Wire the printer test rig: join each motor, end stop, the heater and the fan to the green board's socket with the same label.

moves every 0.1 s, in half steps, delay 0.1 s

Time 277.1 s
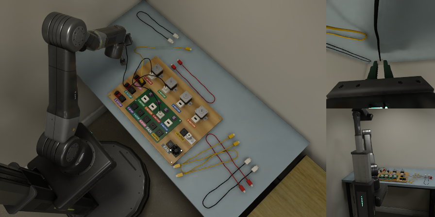C568 R435792470504567574404523484016e416668386

R517458447487472448500
R520464435485474448500
R523470425484474450500
R525474415482474451500
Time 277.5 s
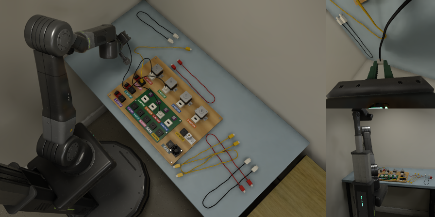C568 R439783459516570570425555462016e410659377

R528480406480476450500
R527484403479476452500
R528490401478478456500
R529496398475478457500
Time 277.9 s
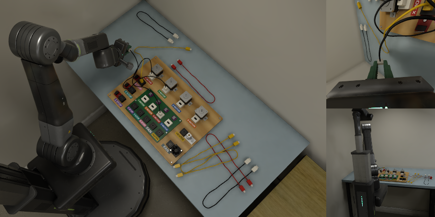C568 R445778441529571564458570442016e406652366

R531500392472476456500
R532504390470474455500
R531508392469474457500
R528514400468472460500
